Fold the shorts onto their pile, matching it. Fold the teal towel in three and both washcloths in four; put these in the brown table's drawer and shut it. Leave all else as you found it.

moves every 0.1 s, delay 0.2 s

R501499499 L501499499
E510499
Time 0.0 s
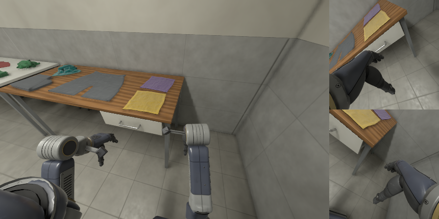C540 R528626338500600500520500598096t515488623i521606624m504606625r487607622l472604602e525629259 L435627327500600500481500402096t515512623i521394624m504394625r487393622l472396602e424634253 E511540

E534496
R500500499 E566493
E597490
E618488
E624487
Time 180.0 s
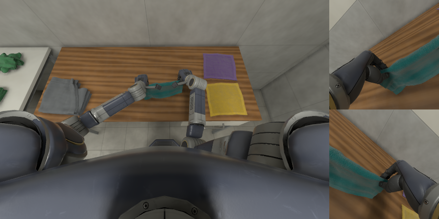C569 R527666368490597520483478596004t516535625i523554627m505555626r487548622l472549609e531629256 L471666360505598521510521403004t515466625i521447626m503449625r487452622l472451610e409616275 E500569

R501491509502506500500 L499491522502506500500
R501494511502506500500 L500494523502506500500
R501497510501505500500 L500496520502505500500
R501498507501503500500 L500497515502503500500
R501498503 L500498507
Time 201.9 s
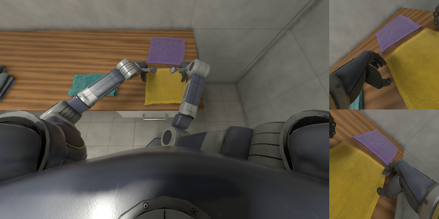C569 R527650364492600504495495600047t515516624i521577625m504578625r488578621l472580609e512618264 L471650364507600505495505400047t515484624i521422625m504422625r488422621l473420609e405607285 E500569

hold
hold
R501500498 L501500498
R500505498e500506501 L500505498e500506500
R500513498e500514501 L500513498e500514501
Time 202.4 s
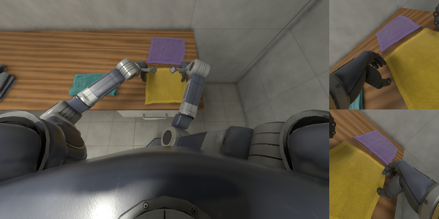C569 R527650364493600504495495600047t515516624i521577625m504578625r488578621l472580609e512618265 L471650365507600505495505400047t515484624i521422625m504422625r488422621l473420609e405607286 E500569

R501518499e499518502 L501517499e500518501
R501515500e499516502 L501515500e500516501
R501508500e500509502 L501508500e500509501
hold
hold
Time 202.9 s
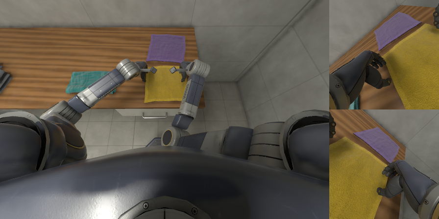C569 R527650364493600504495495600047t515516624i521577625m504578625r488578621l472580609e512618265 L471650365507600505495505400047t515484624i521422625m504422625r488422621l473420609e405607286 E500569

hold
hold
R502502498500499500500 L505502496
R503505497499498500500 L511505493499500500500
R505509496498498501500 L514508491498499499500
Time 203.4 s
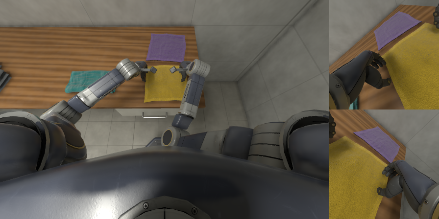C569 R527650365493600504495495600047t515516624i521577625m504578625r488578621l472580609e512618265 L471650365507600505495505400047t515484624i521422625m504422625r488422621l473420609e405607286 E500569

R505512496498498501500 L514511492498499499500
R503515497499498501500 L510515494498499499500
R502516498499498501500 L505516497
R502513498 L501513498
R500509499 L501509499
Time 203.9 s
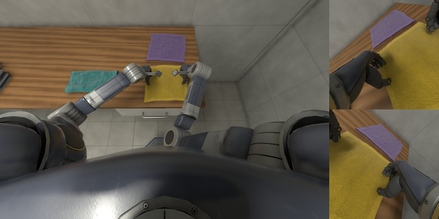C569 R529656363491600501491498600047t515516624i521577625m504578625r488578621l472580609e515620265 L477656361508600502496502400047t515484624i521422625m504422625r488422621l473420609e409611286 E500569

R500505499
hold
L500500499
hold
hold
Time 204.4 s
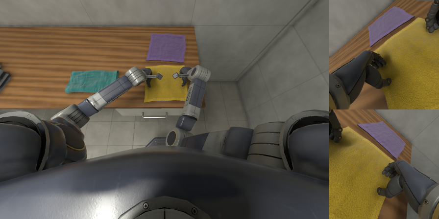C569 R529660363491600501490498599047t515516624i521577625m504578625r488578621l472580609e516621264 L477660361509600502497502400047t515484624i521422625m504422625r488422621l473420609e410612285 E500569

hold
R500502499 L500502499
R500504499 L500504499e499498502
hold
Rt501500500 Lt501500501
L501504500499500500500
Rm500499501 Lm499500500
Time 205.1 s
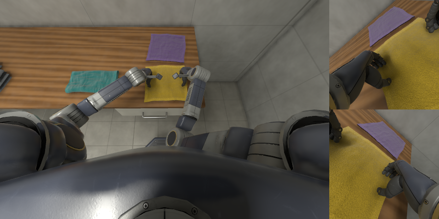C569 R529661363491600501490498599047t515516624i521577625m504578625r488578621l472580609e516621265 L477660362509600502497502400047t515484624i521422625m504422625r488422621l473420609e409612286 E500569

hold
Rt501504500i500497500m500496500r500496500l500496500 Lt500495500i500504500m500504500r500504500l500504500
Rt500505500i500496500m500495500r500495500l500495500
R500504499m500495500 L500504498t500494499i500505500m500504500r500504500l500504500
Ri500496500m500495500r500495500l500495500 Li500504500m500504500r500504500l500504500
Rt500504500i500496500m500495500r500495500l500495500 Lt500494499i500504500m500504500r500504500l500504500
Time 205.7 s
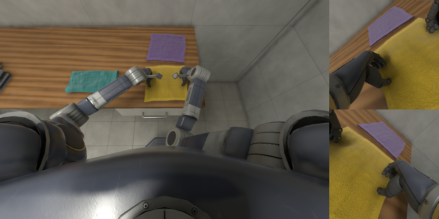C569 R529660364491600501490498599042t515518624i521574625m504575625r488574621l472577609e516621265 L478660362509600501496502400043t515484625i521425625m504426625r488425621l473423609e410611286 E500569

Rm500495500r500495500l501495500 Li500504500m500504500r500504500l500505500
Rt500505500i500497500m500496500r500495500l501495500 Lt500496500i500505500m500504500r500504500l500505500
Ri500497500m500496500r500495500l500495500 Lr500504500l500505500
Rt500506500i500497500m500496500r500495500l500495500 Lt500496500i500505500m500504501r500504500l500505500
Ri500497501m500496501r500495500l500495500 Lt500495500i500505500r500504500l500505500
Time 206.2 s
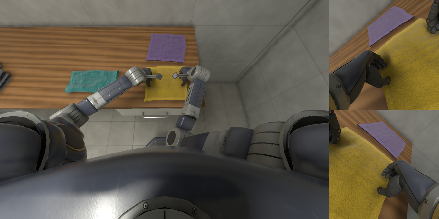C569 R529660364491600501490498599035t515519624i521570625m504569625r488567621l473569609e516621265 L477660362509600501496502400033t515479624i521431625m504431625r488430621l472430609e410611286 E500569

Rt500506500i500497501m500496501r500495500l500495500 Li500505500m500504501r500504500l500505500
Rt501507500i500496500m500496500r500495500l500495500 Lt500495500i500505500m500505500r500504500l500505500
Rt500507500i500494500m500495500r500495500l500495500 Lt500495500i500505500m500505500r500504500l500506500
Rt500507500i500494500m500495500r500495500l500494500 Lt500494500i500506500m500505500r500504500l500506500
Rt500508499i500494500m500495500r500495500l500494500 Lt500494500i500506500m500504500r500504500l500506500
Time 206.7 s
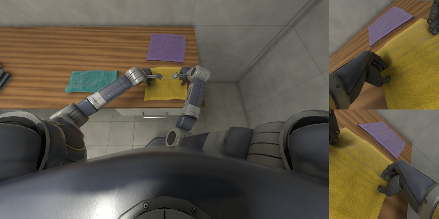C569 R529660364491600501490498599026t515523625i521565626m504563625r488560622l472562609e516621265 L478660362509600502496502400024t515476624i521437626m504437625r488436621l472438609e410611286 E500569

Rt500508499i500493499m500495500r500495500l500494500 Lt500494500i500506500m500504501r500504500l500506500
Rt500508499i500493499m500495500r500495500l500494500 Lt500493500i500506500m500504501r500504500l500506500
Rt500506500i500494500m500496500r500495500l500494500 Lt500493499i500507499m500504500r500504500l501506500
Rt500506500i500495500m500496500r500495500 L500504499t500493500i500507499m500505500r500504500l501505500
Rt500506500i500495500m500496501r500495500 Lt500493499i500507498m500505500r500504500
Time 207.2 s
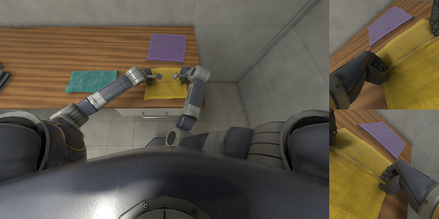C569 R529660364491600501490498599009t515531624i521555625m504556625r488553622l472553610e516621265 L478660362509600502496502400011t515470625i521445626m504443625r488442621l472447610e410611286 E500569

Rt500502500i500494499m500496501 Lt500498499i500507498m500505500r500504500
Rt500502499i500494498m500495500 Lt500498499i500503499m500506500r500505500
Rm500494499 Lm500506499r500505500
Rt501517495i499492497m500497498 Lt500496499m500501499r500505500
Rt503529490i498487495m500495497 Lt501483495i499508497m500503498
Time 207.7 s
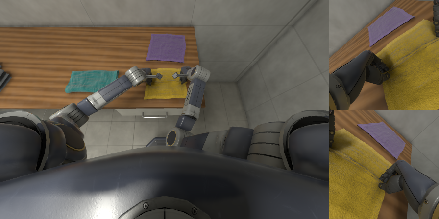C569 R529660364491600501490498599005t515531625i522551626m504551626r488547622l472549609e516621265 L478660362509600502496502400005t515469625i522449626m504449626r488449621l473451610e410611286 E500569

R502504498t504538483i497481491m500493495 Lt502472490i498515494m500506497
Lt504465484i498519491m501509495
Lt504466485
Rt504536484 Li499519491
hold
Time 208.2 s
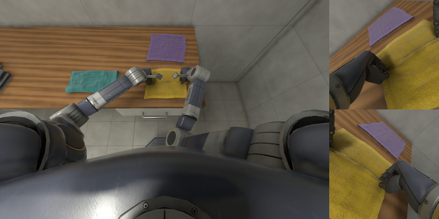C569 R529660364491600501490498599001t515534625i522551626m503550625r488547622l472549609e516621265 L478660362509600502496502400002t515466624i520449626m504449625r488453621l473451610e410611286 E500569

Lm500510495
Rt504536483m502492496 Lt504467485
hold
hold
Ri496480491
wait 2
Rt503537483i496480491m501491496
hold
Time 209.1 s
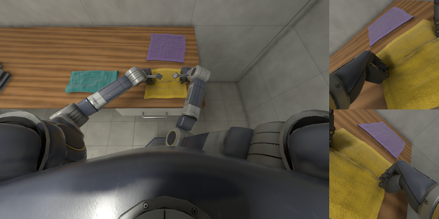C569 R529660364491600501490498599001t516534625i522550626m504549625r488547622l472549609e516621265 L478660362509600502497502400002t515465624i521449626m505448625r488453621l473451610e410611286 E500569

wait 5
R501497499501500500500 L500497499500500500500
R501489499e496498500 L500489499501500501500
R501479499503500500500i497479490e494496501 L500478499503500501500i498520491
R501470498504500500500 L500471498504500500500t504466485
R501468497504500500500 L500469498504500500500m500511495
R501470499504499500500 L500470498503500500500t504466484i498521490
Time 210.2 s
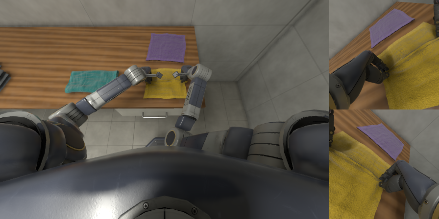C569 R529656363491600503490496599000t515535625i522551626m504550625r488547622l472549609e515620263 L478655361508600503496504400002t515465624i521449626m505448626r488453621l473451610e409610285 E500569

R499470501503497500500 L499470498503498501500m500512494e497492507
R497468504503495500500 L497468499504495501500t504466484e498492509
R495468507504494501500 L495468498504494500500e499493507
R493470510505494501500 L493470498504493500500e499494506
R491477512504493500500 L492478497504492501500m501512494
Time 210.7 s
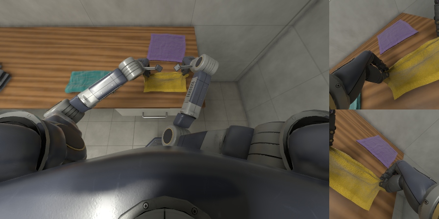C569 R528638364491599509486489598000t515536625i521552626m504550625r488547622l472549609e512618267 L477638361508599511500511401001t516465625i521449626m504448626r488453621l473451610e407607288 E500569

R490487513503491500500 L493486497504492501500
R489494514503488501500 L494494497502489501500t504466484
R488498515502486501500 L495498497501486501500
R487500517501485501500 L495500498501484501500
R485500518501485501500e501487525 L495500498501484500500
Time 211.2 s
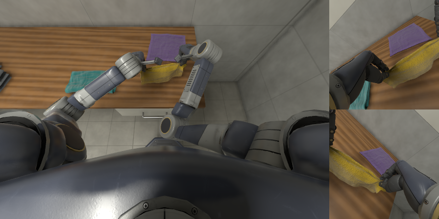C569 R523628371488598514470483594000t515536625i521552626m504550625r488547622l472549609e511613277 L472628360504598518516518403001t515465625i522449626m505448627r488453621l473451610e408607290 E500569

R483499519501484501500 L495500497501485500500e510501509
R480499521501484501500 L494500496500485501500e511499509
R480499522501485500500 L494499497500484501500e513500509
R479499523501485501500 L495499497501485501500
R480499522501486501500 L496500497501486501500
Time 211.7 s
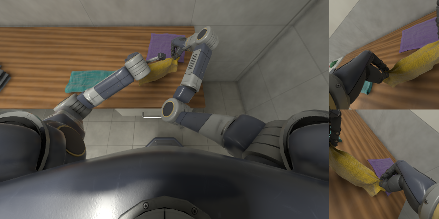C569 R513628382483598511443481580000t516536625i521552626m504550625r488547622l472549609e512606290 L469628359498598520544519412001t514464625i522449626m505447627r488453621l473451610e414608294 E500569

R482499520502488501500 L496500497500488500500
R485499516502491501500 L497500497500491500500
R489499511501494500500 L498499497501493501500
R495499505 L499499498500496501500
hold
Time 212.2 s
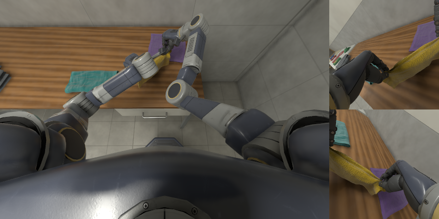C569 R502628394479598507426479564000t516536625i521552626m504549625r488547622l472549609e517597303 L466628358493598520564520426002t513464624i522449626m505447627r488453621l473451610e420609296 E500569

hold
hold
hold
hold
R501499499500499500500
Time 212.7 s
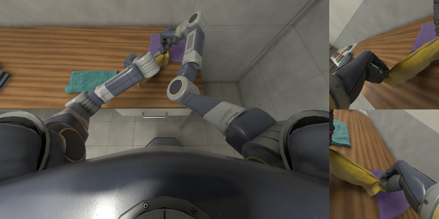C569 R501628396480598507424479562000t516536625i521552626m504549625r488547622l472549609e518595304 L465628358491598520567521428002t513464624i522449626m505447627r488453621l473451610e421609297 E500569

hold
hold
hold
hold
hold
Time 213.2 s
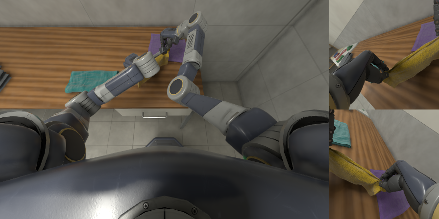C569 R501628396479598507424480561000t516536625i521552626m504549625r488547622l472549609e518595304 L465628358491598520567521428002t513464624i522449626m505447627r488453621l473451610e421609297 E500569

hold
hold
hold
hold
hold
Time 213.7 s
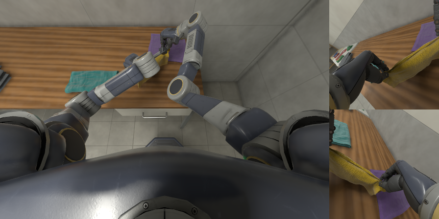C569 R501628396479598507424480561000t516536625i521552626m504549625r488547622l472549609e518595304 L465628358491598520567521428002t513464624i522449626m505447627r488453621l473451610e421609297 E500569

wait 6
R492500499500501500500 L491500499
R484500499 L482500500500501500500
R478500498500501500500 L476500499e481500487
R477499498 L475500499500502500500e480499486
R482500498501502500500 L479500500
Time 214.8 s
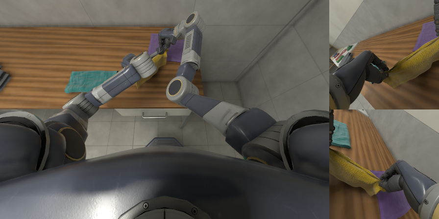C569 R497628396479598507424480562000t516536625i521552626m504549625r488547622l472549609e516595304 L461628358491598520566520428002t513464624i522449626m505447627r488453621l473451610e418610295 E500569

R488501497 L486501499500501500500
R497503496501501501500 L496503497501501501500
R505506493 L504506494502501501500
R511511489502500502500 L510511489502500502500
R514514486502500502500 L513514486502500502500
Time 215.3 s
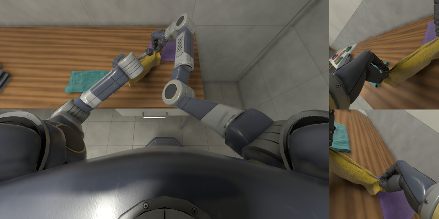C569 R489629395479597508426479564000t516536625i521552626m504549625r488547622l472549609e514596301 L452629358491598520564521426002t513464624i522449626m505447627r488453621l473451610e411610288 E500569

R515516485502500502500e501514488 L515516485502500502500
R515516486502500502500e501513488 L515516485502500502500
R514516486502500502500e503513489 L514516486501500502500m500514493
R513515487502500502500 L512515487501500502500
R513514488502500502500 L512514487502500502500e506504498
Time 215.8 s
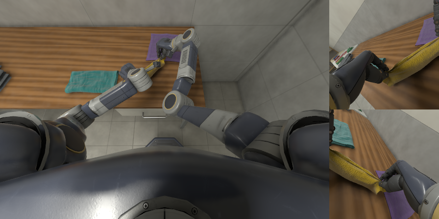C569 R495637388476596512427474563000t516536625i521552626m504550625r488547622l472549609e514604294 L459637352488596524563526427001t513464624i522449626m505447627r488453621l473451610e414615285 E500569

R512514487 L512514486502500502500e506504498
R512514487502500502500 L512514487502500502500e507505497
R512515488502500502500 L512515487502500502500e508506497
R512515488501500502500 L512515488
R512515488502500502500 L512515488501500501500
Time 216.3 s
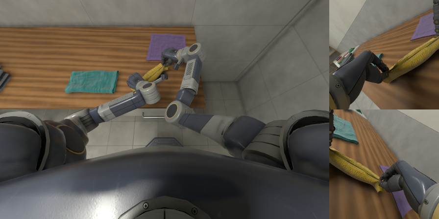C569 R502645382473595515428469562000t516536625i521552626m504550625r488547622l472549609e516611287 L465645345485595527562531428002t514464624i522449626m506446628r488453621l473451610e418618283 E500569

R512516488502500502500 L511515488502500502500
R511516489 L511515488502500502500
R510514490501500501500 L509514489
R509512491502500501500 L508513491501500501500
R507509493502500501500 L506510493
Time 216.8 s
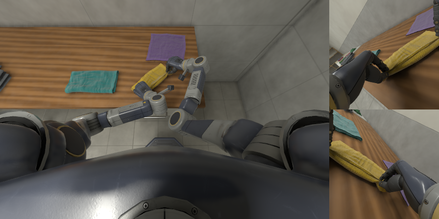C569 R508654376470594518429465562000t516536625i521552626m504550625r488547622l472549609e519617281 L471654339482593531561535429001t514464624i522449626m506446628r488453621l473451610e423621281 E500569

R505507495 L505507494501500501500
hold
hold
L500501499
hold
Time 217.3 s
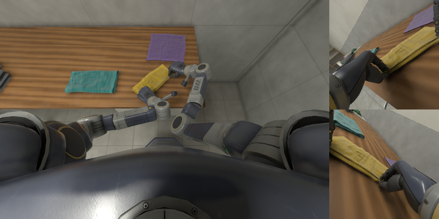C569 R511659373468593520430463561000t516536625i521553626m504550625r488547622l472549609e522620278 L474659336480592532560538430002t514464624i522449626m506446628r487453622l473451610e426623279 E500569

Rt503534484i498478490 Lt505467485
Rt501523491i499489496m500499498r499507501l499506501 Lt504479491i498510495m498506495r499493501l498494501
Rt499499499i500508500m500511500r499520502l498516501 Lt502502499i500490501m498489500r499483501l498485501
Rt499483499i500519500m500523501r499529501l499523501 Lt501518501i500477500m498481498r500471502l499472500
Rt498479499i500523498m500520500r500521500l501523499 Lt502522501i500477499r500480500l501478499
Rt499480500i500519498m500514499r501509498 Li499482498m500488498r501490499
Rt499489500i500509499m500508499r501504498 Lt500513500i499493499m500493499r501495498l501494499
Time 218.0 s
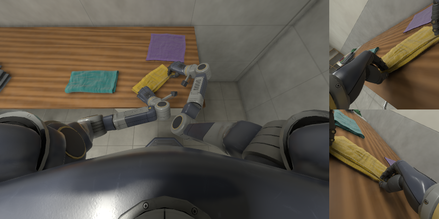C569 R511659373468593520430463561010t516535624i521559626m504560625r486564624l470563611e522620278 L474659336480593532560537429012t515466624i521440627m504438627r486437623l471437611e426623279 E500569

Rt500492501i500502500m500505500l501503499 Lt500511500
Rt500492501 Lt500511500
Rr500501500 Lt499512500r500499500
Rt500492501
Lt499511501
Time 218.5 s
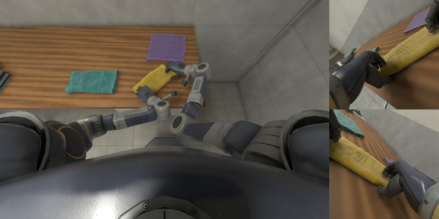C569 R511659373468593520430463561042t515520624i521577625m504576625r487576621l472579609e522619278 L474659336480593532561537430041t516480623i521423625m504424625r488423621l472421609e426623279 E500569

R501501498t499492501 L501500499t499511501
Rt499492501
Lt499510501
R501501498t499492500 L501501499
Lt499509501
R500501499 L501501499
R500501499 Lt499508501
L501501499t499507501
Rt500496501
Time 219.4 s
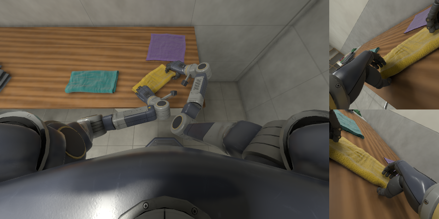C569 R511658373468593520430463561046t515515624i521577625m504576625r487577621l472579609e522619278 L474658337480593532561537430046t515484624i521423625m504424625r488423621l472421609e426623279 E500569

R501500499 L501500499
Rt500497501 Lt499506500
hold
R500500498 Lt499505500
Rt499498500 L501500499t499504500
Rt500499500
Lt499503500
Rt500500499 Lt499502500
R500499499 L501499499
R501494498 L502494497499500499500t499501500e502502497
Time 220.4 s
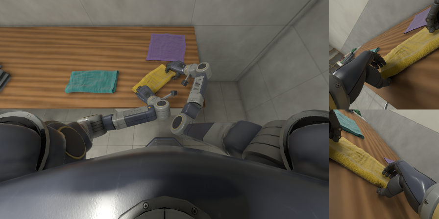C569 R511658373468593520430463561046t515515625i521577625m504576625r487577621l472579609e521619278 L474658336480593532561537430047t515485625i521423625m504424625r488423621l472421609e426623279 E500569

R503487497499500499500t500502500 L503488496e504505491
R504481495497501498500 L503482496498502498500t501497500e503505488
R503479495496504498500 L502480497497505497500t501496500e499504489
R502480495496507498500e491496498 L500480501496509497500e490499494
R502481495495509498500 L497481505496513497500
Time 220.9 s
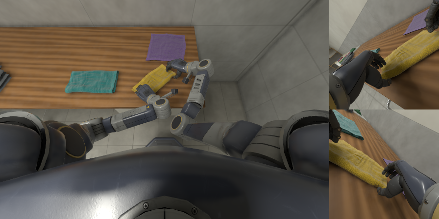C569 R512652371471594517430466563045t515517624i521576625m504576625r487577621l472579609e521619278 L475652335483594530560533427047t514485625i521423625m504424625r488423621l472421609e427625276 E500569

R502482496494510498500 L495482507496514496500
R502484497494510498500 L495484509495514496500
R502485497495510498500 L494485513495514496500
R502486496495510498500 L492485516496514496500
R501487497495510498500 L490487518496514497500
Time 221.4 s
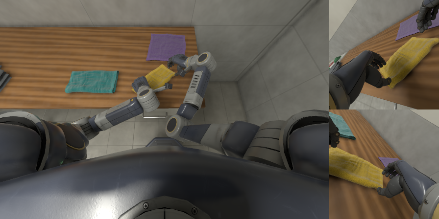C569 R514643369477597512442476578044t515517624i521576625m504576625r487577621l472579609e516617276 L474643339497597523542523412044t515483625i521423625m504424625r488423621l472421609e418621275 E500569

R501488497495510497500 L488489521496513497500
R501490498495509498500 L488490522496512496500e479484504
R500493498496508498500 L489492521497511497500
R500495498497506498500 L491495517498508498500
R501497499498504499500 L493497512498506498500
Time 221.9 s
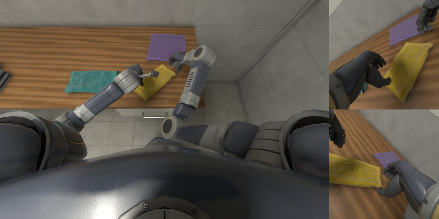C569 R514636368483598507457486589044t515517624i521576625m504576625r487577621l472579609e512615275 L468636350508599515519513403044t515483625i521423625m504424625r488423621l472421609e406613277 E500569

R501499499499502500500 L496498506
hold
hold
R501499499
Re497497502
L501500499
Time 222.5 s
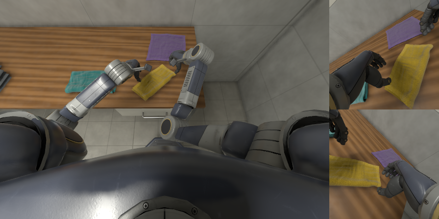C569 R514636368484599505461489592044t515517624i521576625m504576625r487577621l472579609e510614275 L466635355511599511512510401044t515483625i521423625m504424625r488423621l472421609e402610278 E500569

L502500499
L502500499
L501500499
hold
hold
R499500496499502500500t500503500i500499500r500498500l500498500 L501500503500504500500t500497499i500501500r500502500l501502500
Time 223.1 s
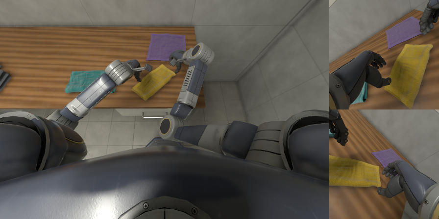C569 R514635368484599505461489591044t515517624i521576625m504576625r487577621l472579609e510613275 L466636355511599511512510401044t515483625i521423625m504424625r488423621l472421609e402610278 E500569

R497501493499505501500t501512498i500494499m500497499 L501500507499509499500t501489498i500505499m500502499
R495502491499507502500t500504500i500498500m500499500 L500501510499512499500t500496499i500502500m500501500
R493502489499508502500t501513497i500493499m500496499 L500502513499515499500t501490498i500505499m500503499l500501500e488485506
R492503489499508501500t499495501i500501501m500499501 L500503514499516498500t500505501i501499501m500501501e488483508
R492504489499509501500 L501503513499516498500
